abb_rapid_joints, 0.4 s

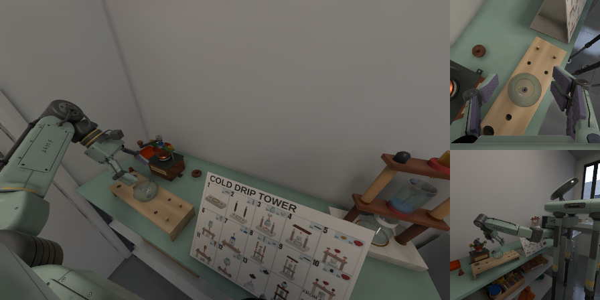R joints -106 100 78 61 -130 -113 -84, 451 485 985, 25 -53 -81, -90 -43 0, 86. Torso joints 601. Base. Camera 235 39 1347, 73 36 -58, 44 -90 0
MoveAbsJ [-106.0,99.9,78.0,60.9,-130.3,-112.8,-84.5], vmax, fine, tool0;
g_MoveTo 86.4;
Set_torso [600.7];
Set_base [0.0,0.0,0.0];

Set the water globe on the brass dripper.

MoveAbsJ [-105.5,99.1,78.4,58.3,-128.8,-113.0,-83.1], vmax, fine, tool0;
